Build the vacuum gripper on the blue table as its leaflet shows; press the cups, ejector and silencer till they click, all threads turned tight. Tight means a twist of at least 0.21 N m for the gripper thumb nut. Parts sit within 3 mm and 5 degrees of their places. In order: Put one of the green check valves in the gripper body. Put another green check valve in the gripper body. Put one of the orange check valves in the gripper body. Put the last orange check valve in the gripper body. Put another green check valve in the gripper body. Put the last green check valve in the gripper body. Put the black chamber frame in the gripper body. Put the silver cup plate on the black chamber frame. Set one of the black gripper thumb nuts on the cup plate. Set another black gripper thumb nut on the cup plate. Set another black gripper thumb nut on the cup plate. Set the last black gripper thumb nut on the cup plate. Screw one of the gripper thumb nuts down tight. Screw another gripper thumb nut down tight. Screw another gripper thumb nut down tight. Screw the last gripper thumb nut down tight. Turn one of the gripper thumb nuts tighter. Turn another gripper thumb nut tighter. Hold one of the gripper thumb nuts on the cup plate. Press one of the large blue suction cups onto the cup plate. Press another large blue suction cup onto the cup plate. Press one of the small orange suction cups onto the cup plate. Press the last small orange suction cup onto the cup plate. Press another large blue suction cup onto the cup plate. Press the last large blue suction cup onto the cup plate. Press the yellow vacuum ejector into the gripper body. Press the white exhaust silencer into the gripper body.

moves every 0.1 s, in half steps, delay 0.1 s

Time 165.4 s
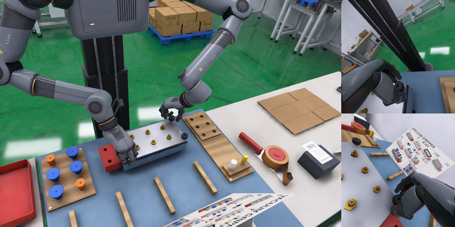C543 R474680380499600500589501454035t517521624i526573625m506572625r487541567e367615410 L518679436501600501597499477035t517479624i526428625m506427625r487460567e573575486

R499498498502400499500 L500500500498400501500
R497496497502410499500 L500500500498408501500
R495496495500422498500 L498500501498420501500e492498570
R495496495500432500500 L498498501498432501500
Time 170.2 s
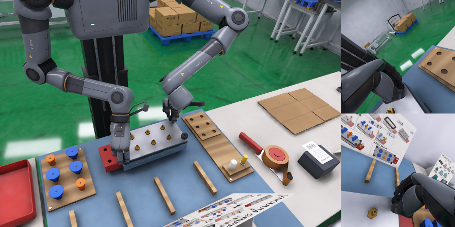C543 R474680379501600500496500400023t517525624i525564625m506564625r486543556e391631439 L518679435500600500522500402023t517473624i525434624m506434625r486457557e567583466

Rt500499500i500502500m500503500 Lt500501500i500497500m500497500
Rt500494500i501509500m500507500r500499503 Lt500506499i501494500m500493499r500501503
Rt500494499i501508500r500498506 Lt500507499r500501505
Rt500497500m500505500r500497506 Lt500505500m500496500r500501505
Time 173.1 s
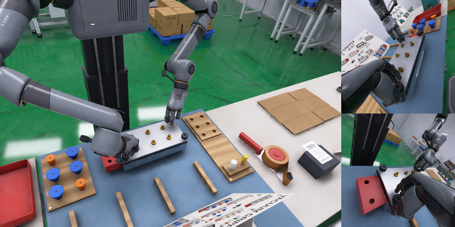C543 R474680379500600500527500596035t517521624i526573625m506573625r487540566e399587372 L517679435498600501502499600035t517479623i526427624m506427625r487460567e536602541

R500498500500382502500t500504500i500495500m500496500 L503500503499380498500t500496500i500503500m500505499
R500498498500382502500t500505500i499494500m500495500 L502500500501382496500i500504500m500505499e298570476
R500500498500382502500m500495500 L500502498500380498500t500496500m500505500e327556441
R503500497498382501500t500504500i499494500m500495500 L499500498500380498500t500496500i500504500m500504500e395550422
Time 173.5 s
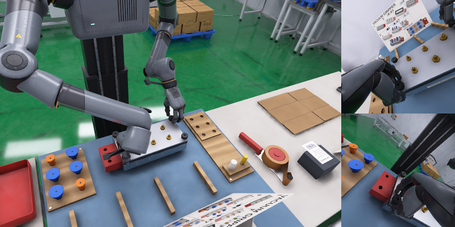C543 R474679379501600500444500583027t517524624i525569625m506569625r487540566e418587373 L517680435498600500424499566028t517476623i526430624m506431624r487460567e495617538

R502500499498400501500t500504500i499494500m500495500 L499500498500400498500i500504500m500504500e466542424
R504500501499444504500t500504500i499494500m500495500 L500498498500446498500t500497500m500505500
Rt500501499i500498499m500499499 Lt500497500i500504500m500499500e502510482
Rt501509498i500494498m500496498r500500499 Lt500501500i500504500m500499500
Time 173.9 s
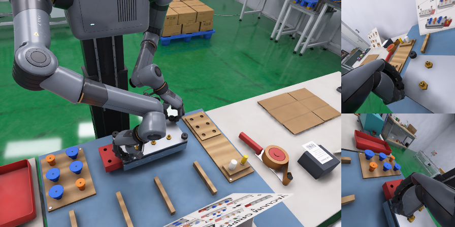C543 R474679379499600500408499539021t517527624i525565626m506565625r487540566e424586374 L517680435499600499401499514023t517473623i525434624m506434625r487460567e490623528

Rt501516495i499490496m500493496r500500497 Lt500499500i500499500m500502499
R500498500498518500500t501519495i499489497m500491497 L500500500500518500500t501492498i500503499m500506498r500500498
R501498502499562498500i499489497m500491497r500500497 L502500500500562500500t501490498i500504499m500507498r500500497
R501498502500600498500r500500497e457508492 L500498502500600500500e620456569
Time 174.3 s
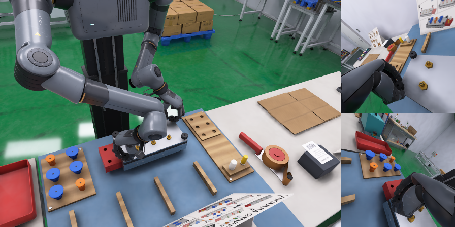C543 R474680379500600499413500549019t517528623i525564625m506565624r487540564e422587374 L517680435499600500403499525021t517472623i525435624m506435624r487460566e496621533

R501498502502614500500 L500498502500614500500t500489497i500504499m500506498r500500497
R501498502502616500500r500500497 L500498502500618500500t500488497i500506499m500507498r500500497e666426538
R501498502500616498500 L500498502500618500500t500486496i499507498m500508497
R503500503500616498500r500500497e402498498 L500498502500618502500t501484496i499508498m500509497r500500497e681398474
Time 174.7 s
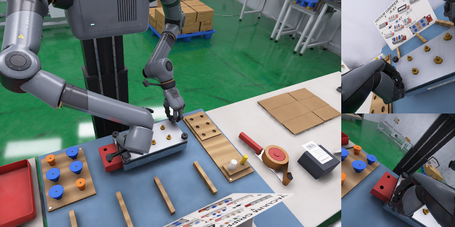C543 R473680379499600500479500598019t517528623i525564625m506565624r487540561e406588372 L517680435500600501454499589020t517471623i525435625m506435625r487460562e530606541

R504500501500616498500 L498498501500618502500t501482494i499508497m500510496
R504500501500610498500 L501498502500612502500r500500497e647392413
R502500499500592498500r500501499 L502498500500592502500e604414415
R502500499500578498500 L502498500501576502500t503483495r500499498e574432421
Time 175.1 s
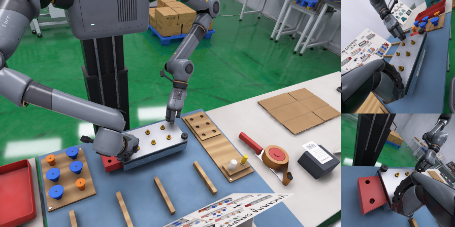C543 R473680379499600500558501582019t517528623i525563625m506564624r487540558e387587374 L517680436501600500535499594019t516471623i525436624m506435625r487460559e560585526

R502502499499572498500 L504498501502570500500e560440419
R502502499499568498500t501519494r500501499e450506521 L504498501500568500500e549446415
R502502499500564498500e446530537 L502498499502566500500r500499499e539454413
R502500499500564498500 L502498499502566500500
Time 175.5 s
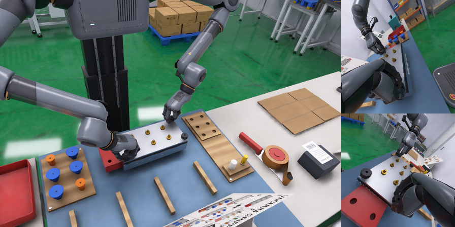C543 R473680380499600500591500542019t517528623i525563625m506564624r487542557e376588379 L518680436501600500577500564019t517471623i525436624m506435624r487459557e571575508

R504502499500568500500 L504498501502570500500
R504502499500578500500 L502498500502578500500
R504502499498586500500 L502498500502586500500
R504502499498596500500 L502498500502598499500
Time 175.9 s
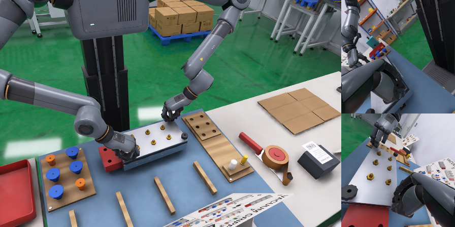C543 R474680380500600501599501489019t516528623i525563625m506564624r487542557e367604396 L518680436501600499599500515019t518471623i525435624m506435624r487458557e573573494

R502502499498608500500 L500500498502608499500
R501502496498618500500 L500500498502616499500
R501502496498620501500t503518495i499493498m500493497r500501500 L500500500502618499500t500485495i500507498r500499500
R501502496500620502500t501508498i500497499m500497499e599564611 L500500500502618499500t500493498i500503499m500504498e476520410
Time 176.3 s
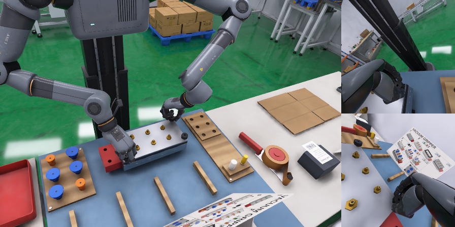C543 R474680380501600501561500421019t515527623i525562625m506564624r487542557e375625427 L518680435500600499579499439019t518471623i525436624m506435624r487458557e570580477

R499502496500616502500t499500500i500501500m500501500r500499500 L499500498502616499500t500499500i500499500m500499500r500501500
R500500500500582502500t500499500r500499500 L499500498501584496500t501500500i500498500m500498500r500501500
R500500502500536502500t500499500i500502500m500502500 L498500500500536498500t500501500i500498500m500498500
Rt501499500i500503500m500502500 Lt500501500i500498500m500498500
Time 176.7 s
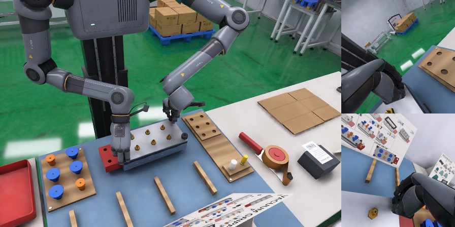C543 R474680379501600500496500400023t514525624i525563625m506565624r487542557e391631439 L519680435500600500522500402022t518473624i525434624m506434624r487458557e567582465

Rt501497500i500504500m500504500 Lt500503500i500496500m500496500
Rt501494500i501509500m500507500r500499504 Lt499506500i500495501m500494501r500501504
Rt501496500r500499505 Lt499506500m500495500r500501505
Rt501499500r500500507 Lt499504500i500497500r500500507
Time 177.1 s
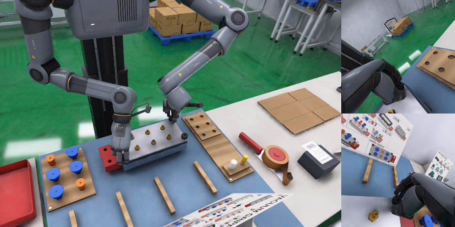C543 R474680379501600500496500400032t516521624i526569625m506570624r487541559e392631439 L518680435500600500521500402031t518477624i526430624m506429625r487459559e567582465

R501500502500486500500r500500506 L500500500500486500500t499501500r500500506
R500502502500444500500e440486466 L500500500500442500500i500499500
R498502501500402502500r500499503 L501498502500402500500r500501503
R498500501500384500500e396450408 L501498502500386500500e525480580
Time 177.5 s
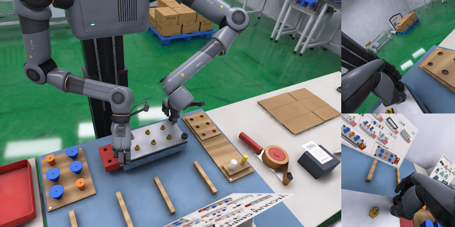C543 R474681380500600500523500403035t516521624i526573625m506573624r487541565e381628432 L518680435500600500547500412036t516480624i526428624m506427624r487459565e569581472

R498498501500382498500 L500498502500382500500
R498498501500382498500 L500500500500382502500
R500498502500386500500e461396349 L500500500498386501500
R500496500500396500500 L500500500498396501500
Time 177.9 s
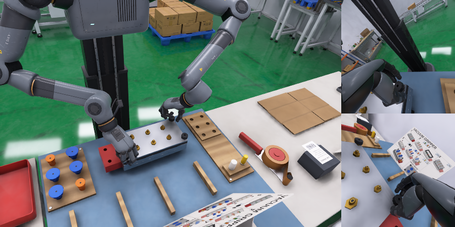C543 R474681380499600500589500455035t516521624i526573625m506573624r487540567e367612405 L518680436501600501598499479035t516479624i526428625m506427624r487460567e573576490

R497498497502404499500 L500500500498404501500
R495498495504416499500 L500500500498414501500
R496496493502428500500e551412411 L498498501498426501500e488504571
R497498497500432500500 L496498501498432501500
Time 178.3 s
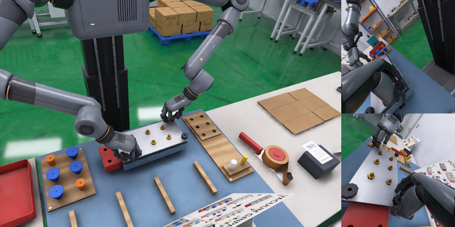C543 R474680379500600500598500521035t516521624i526573625m506573624r487540567e373590381 L519680436501600501589499545035t516479624i526428625m506427624r487460567e572574505

R498498500501432502500 L494498501498432501500
R500496500501430502500 L496498501498432501500e454548592
R501496502502428500500 L498498501498430500500e442554589
R502496500502426500500 L496498499498428500500
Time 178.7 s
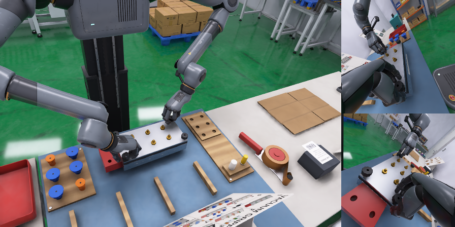C543 R474680379500600499575501566035t516521624i526573625m506573624r487540567e385585374 L518680436499600502556499583035t516479624i526428625m506427624r487460567e563583523

R500498498502414500500 L497500497498414500500e386590601
R500498500500400502500 L500502498499398498500
R502496500500388502500 L504500501499386498500
R502496500500382502500t500502500i500499500m500499500 L506500501499382498500t500499500i500501500m500501500e282596544
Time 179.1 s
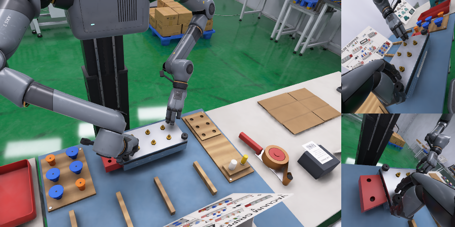C543 R474680379500600499519501598035t516521624i526573625m506573624r487540567e402588372 L517680435498600501493499600035t516479624i526428625m506427624r487460567e532604542

R500498498500382502500t500505500i500495500m500495500 L504500501501380496500t500495500i500505500m500505500e291580499
R500500498500382502500t500505500 L500500498500380498500
R500502498500380502500t500505500i500495500m500495500e578490510 L500500498500380498500t500495500i500505500m500505500e345552433
R502500499499382504500t500504500i500495500m500495500 L500500498500382498500t500496500i500505500m500505500e427550417
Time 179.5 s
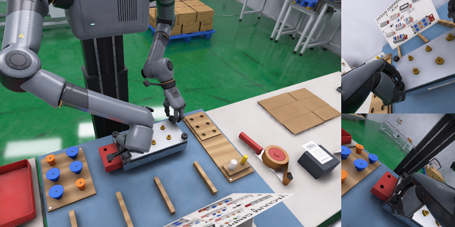C543 R474680379501600500437501577026t517525624i525569625m506568624r487540567e420587373 L517680435498600500419499558027t516475624i525432625m506431624r487460567e492618536

R502498499497416503500t500501500i500495500m500495500 L499498498500416498500t500496500i500505500m500505500e486538435
R503498503500462502500t500499500i500495500m500498500 L500498500500462498500t500496500i500501500m500505500
Rt500501500i500499500 L500500502t501499499i500502499m500501499
Rt501509498i500496499m500496498r500500499 Lt501491497i500505498m500503498r500500498
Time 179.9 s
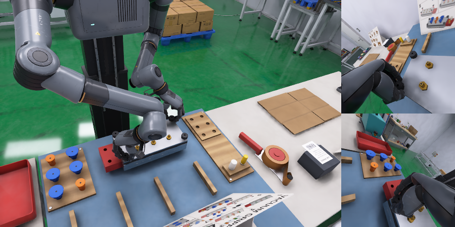C543 R474680379500600500408500539022t517526624i525565625m506566625r487540567e425585374 L517680435499600499401499513022t516473624i525434625m506435625r487460567e490623528

R500500500498502500500t501515496i500494498m500493497r500500497 L500500500500502500500t502486496i499509498m500505498r500500497
R502500500498534500500 L502500500500536500500t501485496i499510497m500507497
R501500502500580500500t501514497i499493498m500493498r500500497 L502498500500582500500t501488497i499508498m500506498r500500497e595468561
R500498502502610500500t502513497r500500497 L500498500500610500500r500500497
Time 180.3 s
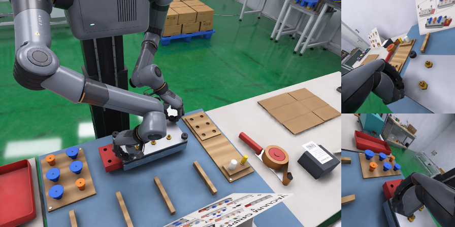C543 R474680379500600499416500554019t516529623i525564625m506565624r487540564e422586374 L517680435499600500405500532019t517471623i525435625m506436624r487460564e500620535

R500498502502618500500r500500497e430508490 L500498500500618500500t501485496i499508498e654434552
R500500502500616498500t502516495i499492497m500492497r500500497 L498498501500618500500t501483495i499509497m500506497r500500497
R500500500500616498500t502518494i499491497m500491496r500500497 L498498501500618500500t501482495i499510497m500507497e678406494
R502500500500616498500t502519494i499490497 L498498500500618502500r500500497
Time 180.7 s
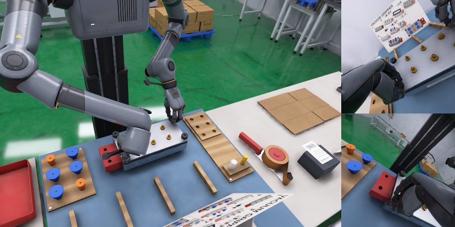C543 R474680379500600499487501599018t517529623i525564624m506564624r487540560e404588372 L517680435500600501462499593019t517471623i525435625m506435624r487460560e534604540

R502500500500616498500r500501498e400492506 L498498500500618502500t502483495r500499498
R502500500500602498500r500501498 L500498502500604502500r500499498e629402415
R502500500502586499500t501519494m500492497 L502496500500586502500e586424419
R500500500500574498500 L500498500500574502500e564440420
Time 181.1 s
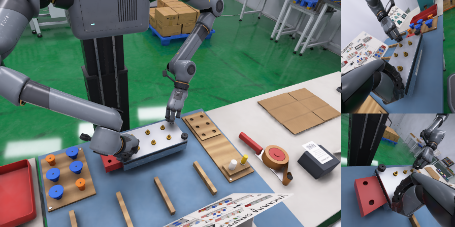C543 R474680379499600500562501578018t517529623i525564624m506564624r487541558e386586374 L518680436501600501541499591019t516471623i525436624m506435624r487459558e562584524

R502502500500570498500r500501499 L502498500500570502500t503482495r500499499e554444416
R504502501500566498500e446520529 L502498500502566500500e545448412
R502502500500566498500 L502498500502564500500
R502500500500566498500e445556559 L502498500502566500500e525470420
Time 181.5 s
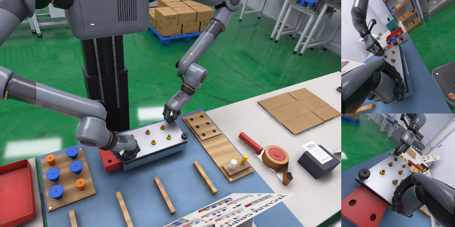C543 R474680379499600500593501537018t517528623i525563624m506564624r487542557e375589379 L518680436501600500580499560019t517471623i525435625m506435624r487458557e572573506

R504502501500572500500 L502500500502572499500
R506502501498580500500 L500498502502582500500
R504502501498588500500 L500498500502590500500
R504502499498602500500 L500500500502602500500
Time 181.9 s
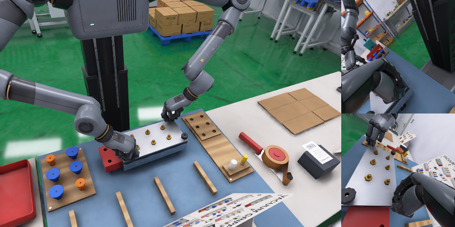C543 R474680380500600501599500483018t516528623i525563624m506564624r487542557e366607399 L518680436501600500600499509019t517470623i525435625m506435624r487458557e573574492

R502502499498614500500 L500500500502614500500
R503502497498618500500t504521494i499493498r500501500 L500500500502618499500e484524408
R501502496500620500500t503515496i500495498m500495498e586574623 L500500500500618498500t500488497i499507498m500506498r500499500
R501502496500620500500t501504499i500499499m500498499r500501500 L500500500500618498500t500496499i500502500m500501500r500499500
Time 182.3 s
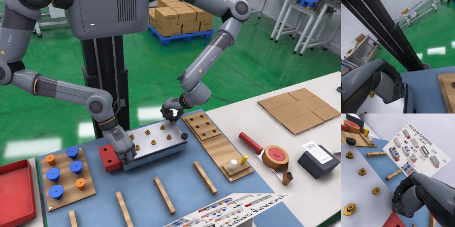C543 R474680380501600501554500416018t516528623i525562624m506563624r486542557e377626429 L518680435500600499573499432019t517471623i525435625m506435624r487458557e570580474

R500502498500608502500t499499500i500501500m500501500r500499500 L498500500503606497500t500500499i500499500m500499500r500501500
R502500500499564504500t499499500m500502500 L500500500503564497500t500501500i500498500m500498500r500501500
R501500502499522504500t500499500i500502500m500503500 L500500500500522498500i500497500m500497500
R500502502500504502500t501499500i500503500m500503500 Lt500501500i500497500m500497500
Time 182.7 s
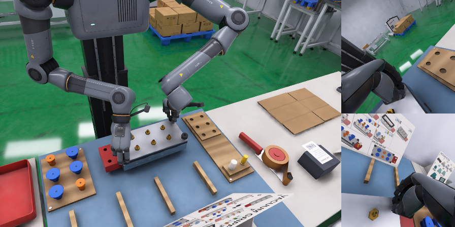C543 R474680379501600500496500400023t514525624i525564624m506565624r487542557e392631439 L519680435500600500521500402023t517473623i525434625m506434624r487458557e567582465

Rt501495499i501507500m500506500r500500502 Lt500505500i501494500m500494500r500500502
Rt502495500i501507501m500506501r500499505 Lt500506500r500501505
Rt501497500r500498506 Lr500500506
Ri500503500m500502500r500498506 Lt500502500r500501506
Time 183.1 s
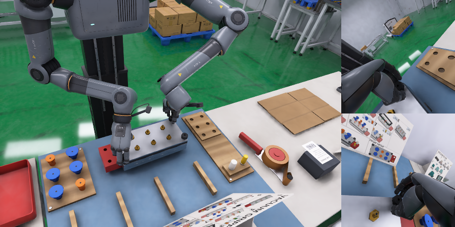C543 R474680379500600500495500400033t516521623i526570625m506571625r487541560e392631439 L518680435500600500521500402033t517478624i526428625m506428624r487459560e567582465

R500500500500488500500r500500505e484496488 L500500500500490500500r500501505
R500500500500446500500t501501500i500501500r500500504 L500500502500448500500r500501504e512492527
R498500501500406500500 L500500502500406500500
R498500501500386500500e397452412 L500498500500386502500
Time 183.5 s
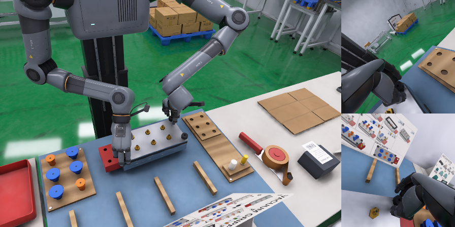C543 R474681379500600500522500402035t517521623i526572625m506572624r487540566e381629433 L519680436501600500545500411035t517479623i526428625m506427624r487460566e569581471

R499500504500382500500 L500498502500382502500
R498498501500382500500e429416364 L500500500498382500500
R500498502500384498500 L500500500498384501500e513468585
R498498500502394499500 L500498500498394501500
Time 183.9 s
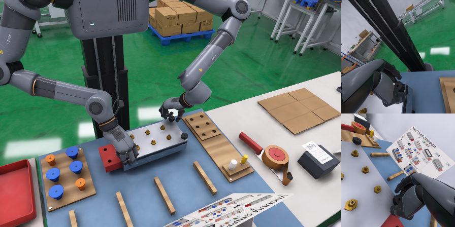C543 R474681380499600499588500453034t517521623i526572625m506572624r487540566e367612406 L518680436502600501597499477035t517479623i526428625m506427624r487460566e573576489

R497498497502404500500 L500500500500404502500
R495498497502414500500 L498500501498414501500e494490568
R495498495502424500500e552408407 L498498501498422501500e486508577
R497498497502432500500 L496498501498430501500
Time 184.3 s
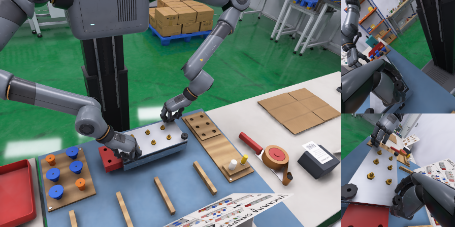C543 R474681379500600499598500520034t517521623i526572625m506572624r487540566e373590381 L518680436501600502590498544035t517479623i526428625m506427624r487460566e572573504

R498498500502434500500 L496498501498434501500
R500496500502432500500 L496498499496432501500e454550592
R501496502502428500500 L496498499498430500500e444556592
R502496500502426500500 L496500499498428500500e428566590
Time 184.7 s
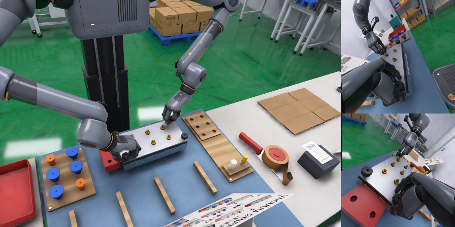C543 R473680379500600499576500564034t517521623i526572625m506572624r487540566e385585374 L517680436499600502557499582035t517479623i526428625m506427624r487460566e563583522

R502498500501416502500 L497500497496416499500
R502498500500400502500 L500500498498400500500
R502498500500390502500 L506500501499388498500
R502498500500384502500i500499500 L506500501499382496500e286598547
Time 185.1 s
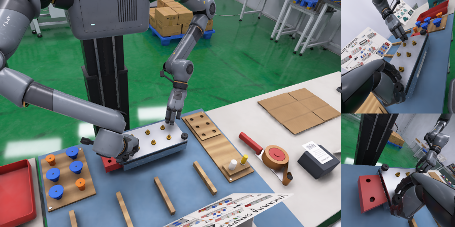C543 R474680379500600499520500598034t517521623i526572625m506572624r487540566e401588372 L517680435498600501495499600035t517479623i526428625m506427624r487460566e533603542

R500498500500382502500t500505500i499495500m500496500 L502500500500380498500t500495500i500505500m500505500
R500498498500382502500e591492507 L500500498500382498500e309566466
R500500498500382502500i499494500m500496500 L500500498500380498500i500505500
R502500499500382502500t500504500i499494500m500496500 L500500498500382498500t500496500i500505500m500505500e400548417
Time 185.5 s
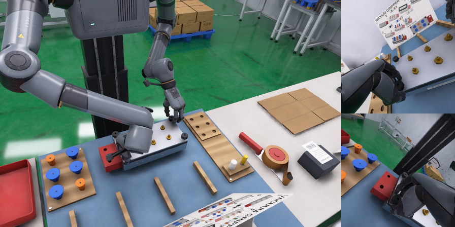C543 R474680379501600500438501579027t517525623i525568625m506569624r487540566e419587373 L517680435498600500420499560027t517475623i525432625m506431624r487460566e492618537

R502500500499412504500t500504500i499494500m500496500 L500500498500412498500t500496500i500505500e473538432
R503500503499458504500i500499500m500496500 L500498498500460498500i500500499m500505500
Rt499500500i500498499m500501500 Lt500499500i500498500m500499500
Rt500506498i500494498m500497499r500501499 Lt501493498i500504499m500503498r500500499
